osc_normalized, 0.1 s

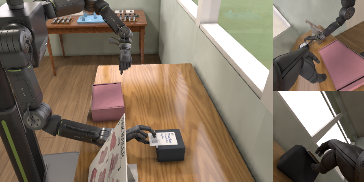R 570 -369 859, 85 -33 -40, 42 -3 91, 31, tips 13 17 104, 20 61 105, 5 61 105, -8 34 55, -18 33 50. L 483 66 963, -20 -2 -98, -6 100 -1, 23, tips 13 -14 104, 13 -64 105, 5 -37 62, -8 -33 56, -18 -33 50. Base. Camera 410 -1111 1567, 11 84 -53, 99 -14 -1

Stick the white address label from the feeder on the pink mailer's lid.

[0.000, 0.000, 0.000, 0.000, 0.000, 0.000, 0.29, 0.000, 0.010, -0.001, 0.000, -0.014, -0.001, 0.000, -0.012, 0.000, 0.000, 0.000, 0.000, 0.000, 0.000, 0.000, 0.000, 0.000, 0.000, 0.000, 0.000, 0.000, 0.42, 0.000, 0.000, 0.000, 0.000, 0.000, 0.000, 0.000, 0.000, 0.000, 0.000, 0.000, 0.000, 0.000, 0.000, 0.000, 0.000, 0.000, 0.000]
